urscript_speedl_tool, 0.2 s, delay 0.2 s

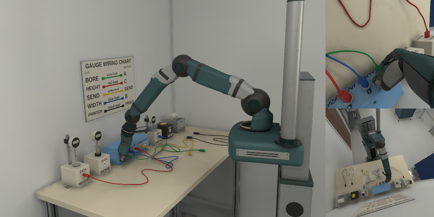R -213 581 1539, -11 71 69, -40 60 -69, 4, tips 20 34 107, 18 60 108, 6 46 63. Base. Camera 626, -1 22 98, 100 3 0

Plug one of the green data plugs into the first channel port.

speedl(in_tool([0.000, 0.000, 0.000, 0.00, 0.00, 0.00]), a=5)
rq_move(224)
set_thumb([0.002, -0.015, 0.005])
set_index([0.002, 0.015, 0.001])
set_middle([0.000, 0.000, 0.000])
set_base([0.000, 0.000, 0.00])
